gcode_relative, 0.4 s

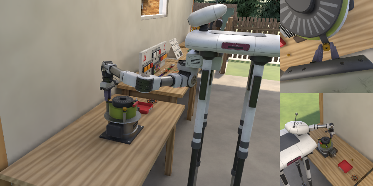R 735 137 235, 1 0 -100, 14 99 0, 24. Base. Camera -17 1576 850, 32 -89 -33, -94 -35 3

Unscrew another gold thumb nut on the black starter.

G91 G1 X-0.1 Y0.4 Z-0.2 A0.0 B0.0 C8.2 S12.2
